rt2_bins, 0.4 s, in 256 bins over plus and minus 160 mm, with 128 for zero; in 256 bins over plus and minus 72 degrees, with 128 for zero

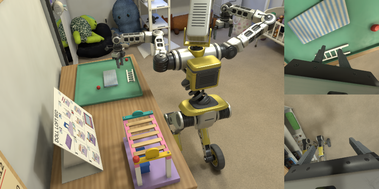R 320 -338 220, 0 0 -100, 0 -100 0, 110. L 382 439 101, -1 0 -100, 77 -64 -1, 40. Base. Camera -1104 559 913, 79 -14 -60, -23 -97 -8

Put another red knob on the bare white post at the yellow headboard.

0 128 128 128 128 128 128 0 211 117 109 128 128 117 162 128 128 128
